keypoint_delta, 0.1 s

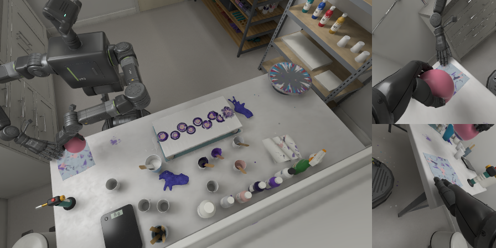R -853 1111 398, 3 100 -3, 94 -4 -34, 29, tips 56 104 74, 26 143 97, 6 154 102, -17 145 98, -40 123 85. L -600 915 376, 1 100 0, 97 -1 26, 76, tips 16 1 124, 21 -90 126, 4 -91 125, -13 -87 122, -28 -87 109. Base. Camera 1097, 0 89 46, 100 0 0

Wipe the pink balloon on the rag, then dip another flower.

R501504501506499500478503510i500500500m500488512r500500500l500500500 L436534481486501482511499517t500493501i500504500m500501500r500502500l500499500
